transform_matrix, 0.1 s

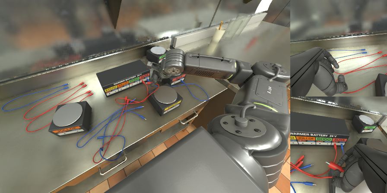R 441 -264 164, 3 40 -92, 83 -52 -20, 2, tips 15 28 90, 15 48 91, 5 38 53, -9 35 47, -18 34 43. L 562 360 208, 20 -51 -84, -94 -34 -2, 10, tips 15 -24 90, 14 -55 92, 5 -36 62, -8 -34 55, -18 -33 50. Base. Head -30 51. Camera 118 -38 553, 54 -32 -78, -51 -86 0
right matrix: 0.555 0.831 0.030 0.441 0.755 -0.519 0.402 -0.264 0.349 -0.200 -0.915 0.164; gripper: 0.002; thumb: 0.015 0.028 0.090; index: 0.015 0.048 0.091; middle: 0.005 0.038 0.053; ring: -0.009 0.035 0.047; little: -0.018 0.034 0.043
left matrix: 0.272 -0.941 0.201 0.562 -0.793 -0.337 -0.507 0.360 0.545 -0.022 -0.838 0.208; gripper: 0.010; thumb: 0.015 -0.024 0.090; index: 0.014 -0.055 0.092; middle: 0.005 -0.036 0.062; ring: -0.008 -0.034 0.055; little: -0.018 -0.033 0.050
base: 0.000 0.000 0.000
head: -0.530 0.894

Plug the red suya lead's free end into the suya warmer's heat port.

right matrix: 0.792 0.599 0.116 0.433 0.523 -0.765 0.376 -0.333 0.314 -0.237 -0.919 0.163; gripper: 0.000; thumb: 0.016 0.035 0.087; index: 0.017 0.040 0.087; middle: 0.005 0.038 0.052
left matrix: 0.272 -0.941 0.201 0.562 -0.794 -0.338 -0.506 0.360 0.544 -0.022 -0.839 0.208; index: 0.014 -0.055 0.091; middle: 0.005 -0.036 0.063
